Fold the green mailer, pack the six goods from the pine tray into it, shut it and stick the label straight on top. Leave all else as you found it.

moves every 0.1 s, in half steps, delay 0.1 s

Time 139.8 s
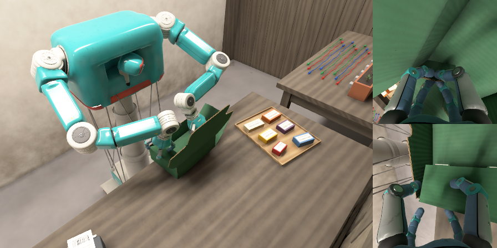C542 R465702434473593526500527404066t500458623i546500623m500538622r459500623e410651400 L514708457541591492426528438001t500508617i510500619m500493618r493500618e533651522

R498498502500500498500i499500500 L488532510504500506500
R498504502490500488500
R496510502482500482500
R496514502480500480500i499500500m500501500
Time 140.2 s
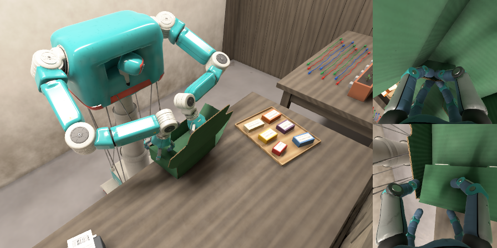C542 R465703435477595522501523403075t500455623i546500623m500544623r456500623e409651399 L514708457541591492427528438001t500508617i510500619m500493618r493500618e533651522

R496514502480500478500
R496514502478500478500
R496512502482500482500
hold
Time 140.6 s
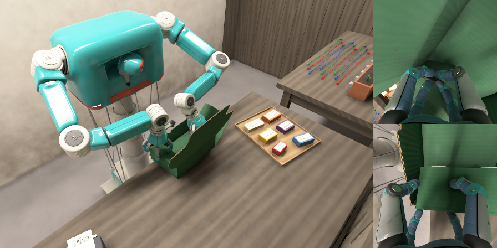C542 R464706435494600507504507400076t500455623i545500623m500545623r456500623e404652397 L514708457541591492427528438001t500508617i510500619m500493618r493500618e533651522

Ri500500501
hold
hold
R502502496t500502500i497500500m500497500r503500500
